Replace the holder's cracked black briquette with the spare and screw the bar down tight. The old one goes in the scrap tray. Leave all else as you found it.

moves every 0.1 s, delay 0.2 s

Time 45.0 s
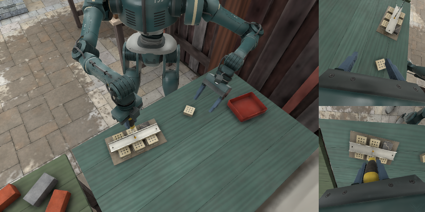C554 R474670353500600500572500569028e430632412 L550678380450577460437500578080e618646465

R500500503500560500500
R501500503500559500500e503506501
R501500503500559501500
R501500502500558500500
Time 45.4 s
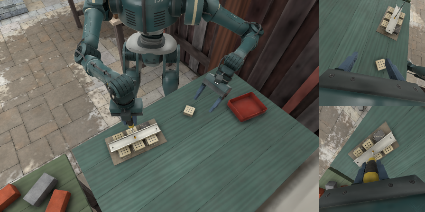C554 R474670354500600500599500490028e431636413 L550678380450577460437500578080e618646465

R502500502500559500500
R502501502500555500500
R502503501500536500500
R501506500
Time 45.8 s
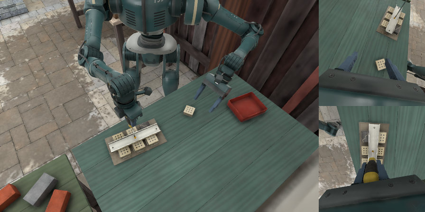C554 R474670355500600500548500412028e435640414 L550678380450577460437500578080e618646465

R500505500
R500503501
R500503501501500500500
hold
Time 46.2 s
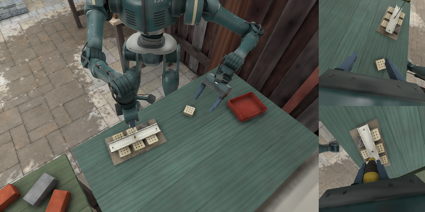C554 R475671355500600499528499404028e435641415 L550678380450577460437500578080e618646465

R500503501501496500500
R499503500501475500500
R498503499501453500500e492492497
R497503498501442500500
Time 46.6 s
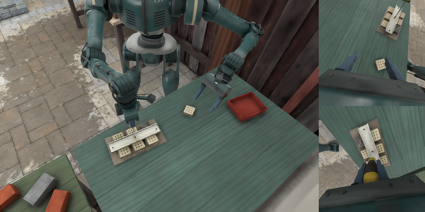C554 R475671355500600499541499409028e435640415 L550678380450577460437500578080e618646465

R497503498501441500500
R498503498501440500500
R499503497501440501500
R499503497500439501500
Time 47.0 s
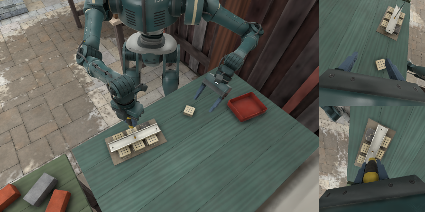C554 R474671355501600500591499459028e432637414 L550678380450577460437500578080e618646465

R499503497500439500500
R500503497500440500500
R501503497500440500500e497490498
R501503498500440500500
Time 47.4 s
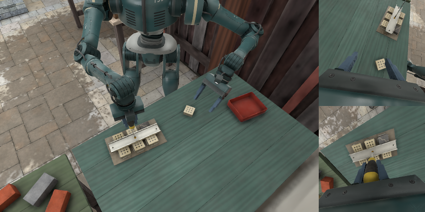C554 R474671354501600500590499544028e431634413 L550678380450577460437500578080e618646465

R501503498500440500500
R502503499499440500500
R502503499499440500500
R502503499499439500500
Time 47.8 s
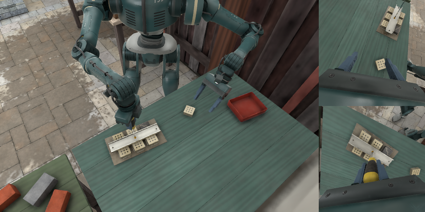C554 R475671353500600501514499599028e431630412 L550678380450577460437500578080e618646465

R502503500500439500500
R502503501499440500500
R502503501500439499500e496494499
R501503501500439499500
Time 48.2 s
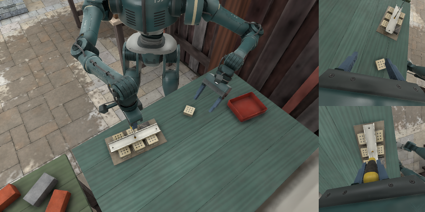C554 R476671354500600500433499575028e431628411 L550678380450577460437500578080e618646465

R501503502500440499500
R501503503500439499500
R500503502500444499500
R500499501501464499500
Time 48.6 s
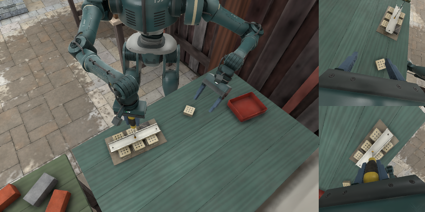C554 R476671354499600500400499507028e429626411 L550678380450577460437500578080e618646465

R500496500501490499500
R501495499500521499500
R501497498499545500500
R500500498500556500500
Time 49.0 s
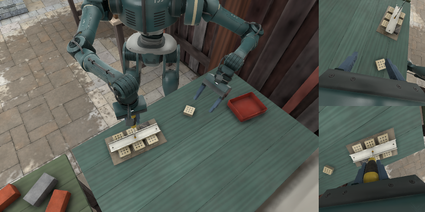C554 R477670355500600500404500472028e428626411 L550678380450577460437500578080e618646465

R499500497500559500500e503500499
R499500497500559500500
R498500498500559501500
R497500499500559501500
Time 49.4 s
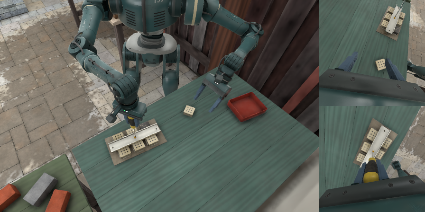C554 R476670353500600500420500559028e430626411 L550678380450577460437500578080e618646465

R497500499500559500500
R498500499500559500500
R498500499500559500500
R498500500500559500500e499503501
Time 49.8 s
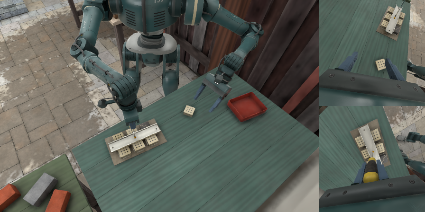C554 R475670353500600500482500598028e430628411 L550678380450577460437500578080e618646465

R497500501500559500500
R497499502500559500500
R498500503500559500500
R499500503500559500500
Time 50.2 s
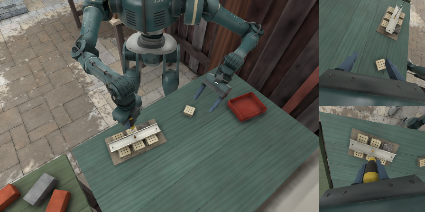C554 R474670353500600500565500576028e430630412 L550678380450577460437500578080e618646465

R499500503500559500500
R500500503501559500500
R501500503500559500500e503505500
R501500503500559501500
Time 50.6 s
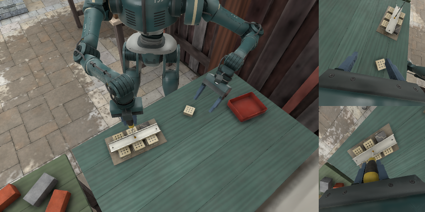C554 R474670354500600500600500501028e431634413 L550678380450577460437500578080e618646465

R501500502500559500500
R502500502500559500500
R502500501500555500500
R502503501500535500500
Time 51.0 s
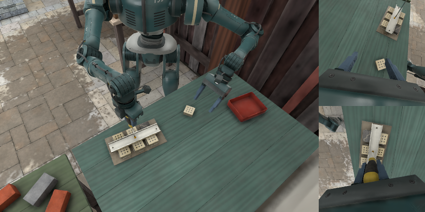C554 R474670355500600500565500424028e432637414 L550678380450577460437500578080e618646465

R501506501500513500500
R500505500
hold
R500503501
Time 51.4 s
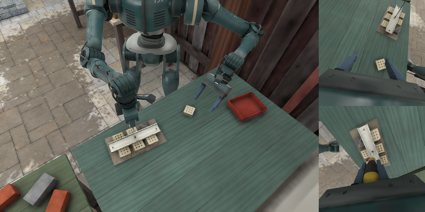C554 R475671356500600499528499404028e435640414 L550678380450577460437500578080e618646465

R500503501
R500503501501496500500
R499503500501476500500
R498503499501454500500
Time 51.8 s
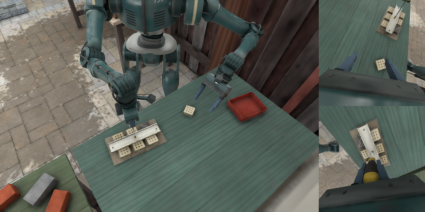C554 R475671356500600499530499404028e434640415 L550678380450577460437500578080e618646465

R497503498501442500500
R497503498501439500500
R498503498501440501500e493489497
R499503497501440501500
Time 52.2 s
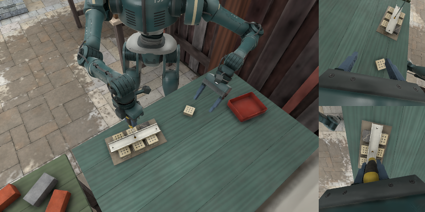C554 R474671355501600499581499441028e433638414 L550678380450577460437500578080e618646465

R499503497501440500500
R499503497500440500500
R500503497500439500500
R501503497500441501500
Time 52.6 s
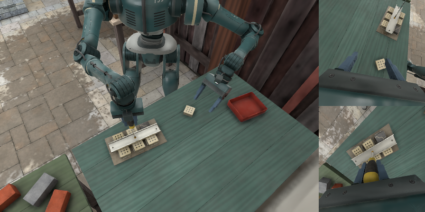C554 R474671354501600500594499535028e431633413 L550678380450577460437500578080e618646465

R501503498499440501500
R501503498499440500500
R502503498500440500500e499492499
R502503498500441500500
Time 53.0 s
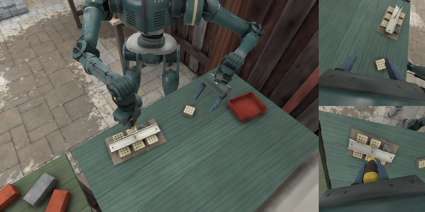C554 R475671353500600500544500590028e431631412 L550678380450577460437500578080e618646465

R503503499499440500500
R502503500499440499500
R502503501500440499500
R502503501500440499500
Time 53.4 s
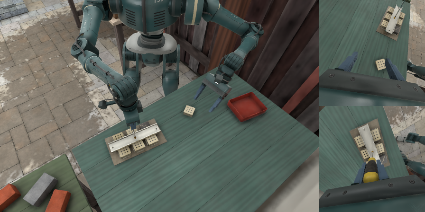C554 R476671353500600501460499592028e431628411 L550678380450577460437500578080e618646465

R502503502500440499500
R501503502500440499500e494496500
R500503503500439499500
R500503503500443499500
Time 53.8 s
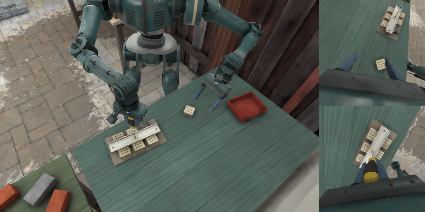C554 R477671354499600500402499519028e430626411 L550678380450577460437500578080e618646465

R500499502500464499500
R500496500501490499500
R501495498501521499500
R501497498500545500500
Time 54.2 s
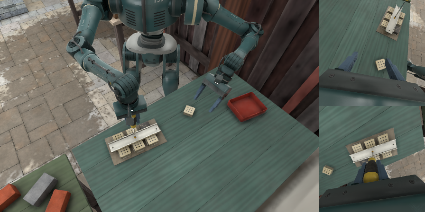C554 R476671355500600500406500467028e428626411 L550678380450577460437500578080e618646465

R500500498500556501500
R499500497500559501500e503499500
R499500497500560500500
R498499497499559500500
